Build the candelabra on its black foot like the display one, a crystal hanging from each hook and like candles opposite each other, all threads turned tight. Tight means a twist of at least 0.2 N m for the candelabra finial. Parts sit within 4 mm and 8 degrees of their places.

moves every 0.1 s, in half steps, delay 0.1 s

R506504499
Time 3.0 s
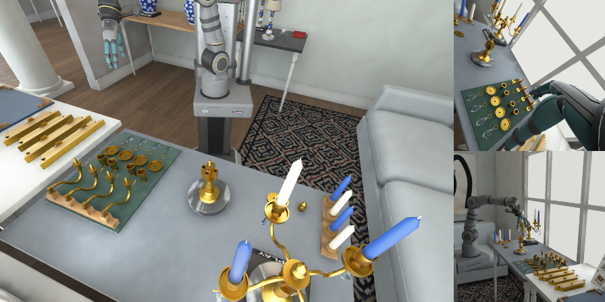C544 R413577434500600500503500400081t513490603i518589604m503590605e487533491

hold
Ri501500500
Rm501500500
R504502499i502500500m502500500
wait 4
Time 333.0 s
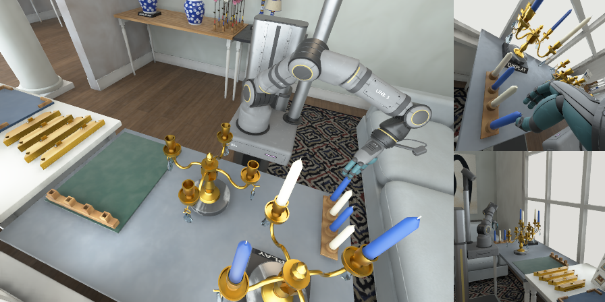C544 R606622356500600501409500458027t513519605i520559605m505559605e558555397

R497546506498500500500e502510488
R497564506
R498566502
R498558500
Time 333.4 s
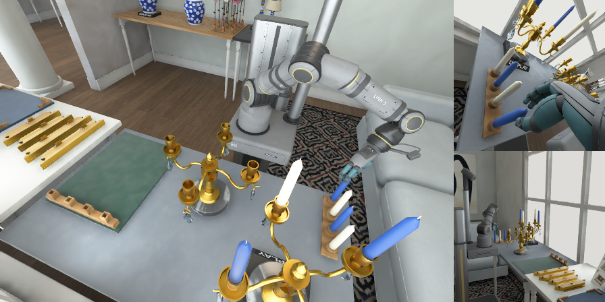C544 R606628357500600500409500458027t513519605i520559605m505559605e559556396

R498546500
R498530500
R498516500
hold
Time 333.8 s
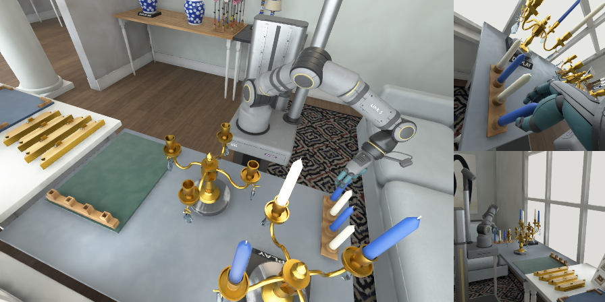C544 R606635357500600500409500459027t513519605i520559605m505559605e560559393

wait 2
Rt500504500i500498500m500498500
Rt500506500i500495500m500495500
Rt500506500
Rt500505500i500495500m500495500
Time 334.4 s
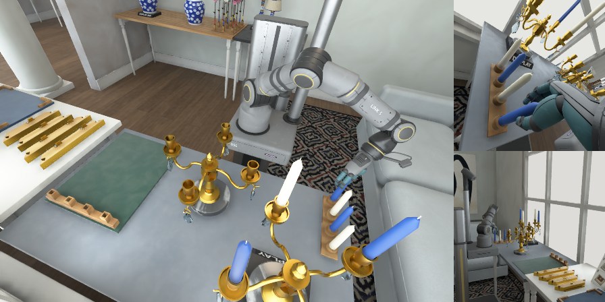C544 R606635357500600500409500458023t513522605i520557605m505557605e560559393

Rt500505500i500495500m500495500
Rt500505500i500495500m500495500
Rt500502499i500499500m500499500
Rt500507498i500498499m500499499
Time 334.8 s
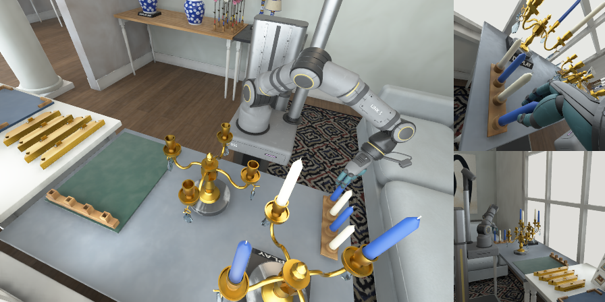C544 R606635357500600500409500458014t513526605i520552606m505552606e560559393

Rt501511496i499497498m500497498
Rt501512496i499495498m500495497
Rm500495498
Ri499494499m500494498
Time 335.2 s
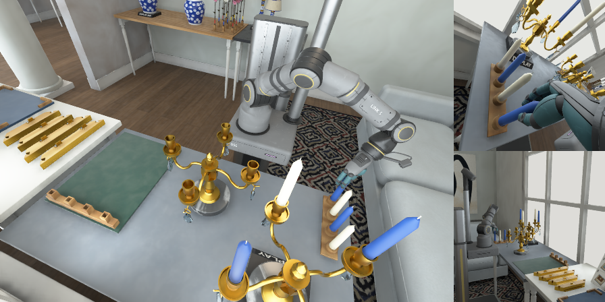C544 R606635357500600500409500458012t513528604i520553605m505553605e560559393

R498500500
R498488500i499494498
R498476500
R498460500
